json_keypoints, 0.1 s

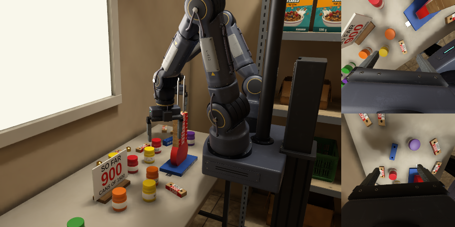R 462 -198 222, 0 0 -100, -100 -8 0, 107. L 302 200 222, 0 0 -100, -71 -70 0, 107. Base. Camera -174 1067 626, 44 -85 -30, -88 -47 1
{"right": {"points": [462.0, -198.4, 342.0, 525.2, -193.3, 221.9, 398.5, -202.8, 222.0]}, "left": {"points": [301.2, 199.8, 342.1, 256.3, 155.1, 222.0, 347.0, 244.1, 222.1]}, "base": [0.0, 0.0, 0.000]}

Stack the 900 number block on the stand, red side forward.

{"right": {"points": [462.6, -198.4, 341.7, 525.8, -193.3, 221.6, 399.1, -202.9, 221.8]}, "left": {"points": [301.9, 199.9, 341.9, 256.9, 155.1, 221.8, 347.6, 244.1, 221.9]}, "base": [-1.9, 0.0, 0.000]}
